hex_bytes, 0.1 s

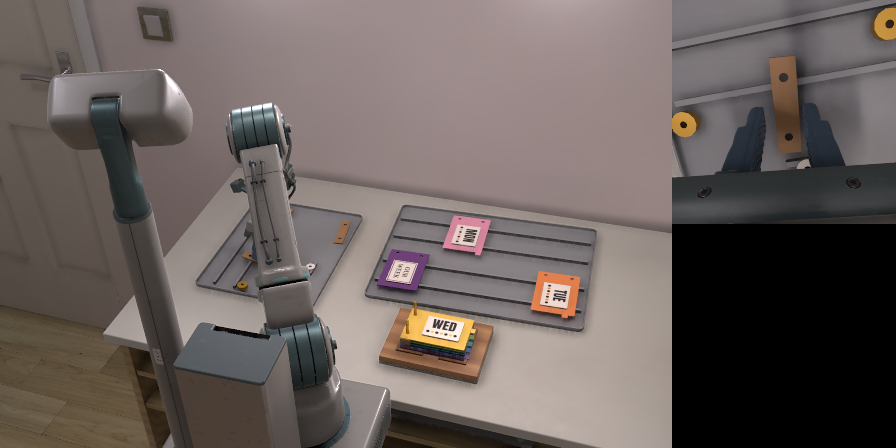R -253 1240 1595, -25 96 9, 44 3 90, 29. Base. Camera 1285, -4 59 80, 100 6 0

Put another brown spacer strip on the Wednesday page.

800800800800800800BBA800800800
